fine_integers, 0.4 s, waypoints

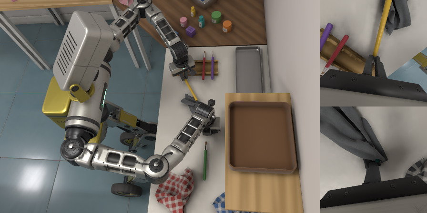R 504 -21 15, 3 1 -100, 100 -1 3, 0. L 381 253 45, 0 0 -100, -89 -47 0, 9. Base. Camera 549 -502 1222, -20 44 -88, 98 10 -17
50381,-2081,1459,22196,21970,482,0,38146,25270,4493,-26880,16234,-9,895,0,0,0

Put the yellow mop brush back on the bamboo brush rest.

50422,-2244,1065,22066,22024,291,245,36896,27655,5493,-26868,16318,5,695,47,12,5
